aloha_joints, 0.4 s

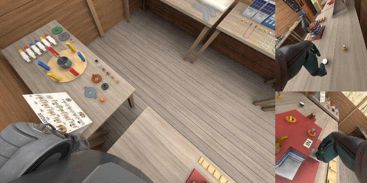R joints -6 81 -82 61 10 57 9, 61 -610 72, 0 1 -100, 30 95 1, 15, tips 15 31 124, 24 62 125, 6 60 125, -10 43 56. L joints -9 10 -116 99 -39 -69 49, -165 -141 147, 0 1 -100, -33 94 1, 18, tips 17 -24 107, 17 -70 108, 6 -43 74, -10 -40 66. Torso joints 671. Base. Camera 208 24 927, 30 15 -94, 44 -90 0
[-0.160, 0.169, -2.032, 1.729, -0.686, -1.207, 0.859, 0.19, 0.017, -0.024, 0.107, 0.017, -0.070, 0.108, 0.006, -0.043, 0.074, -0.010, -0.040, 0.066, -0.110, 1.418, -1.424, 1.064, 0.166, 0.995, 0.154, 0.16, 0.015, 0.031, 0.124, 0.024, 0.062, 0.125, 0.006, 0.060, 0.125, -0.010, 0.043, 0.056, 0.671, 0.000, 0.000, 0.000]

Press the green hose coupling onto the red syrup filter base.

[-0.160, 0.169, -2.033, 1.729, -0.687, -1.208, 0.859, 0.19, 0.018, -0.024, 0.107, 0.017, -0.070, 0.108, 0.006, -0.043, 0.074, -0.010, -0.040, 0.066, -0.105, 1.379, -1.421, 1.016, 0.156, 1.003, 0.159, 0.01, 0.015, 0.043, 0.120, 0.023, 0.055, 0.123, 0.006, 0.054, 0.123, -0.010, 0.043, 0.056, 0.671, 0.000, 0.000, 0.000]
